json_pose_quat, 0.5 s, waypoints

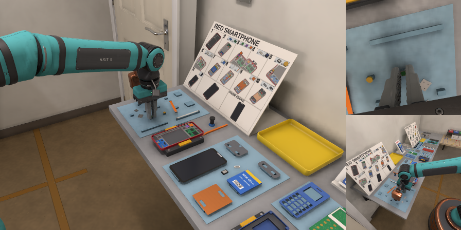R 677 97 21, 0 0 -100, -99 17 0, 9. Camera 195 -589 594, 53 63 -57, 76 -65 0
{"arm": {"position": [0.677, 0.097, 0.021], "rotation": [0.001, 0.645, -0.764, 0.001], "gripper": 0.009}}

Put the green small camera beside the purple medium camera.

{"arm": {"position": [0.677, 0.094, 0.036], "gripper": 0.008}}
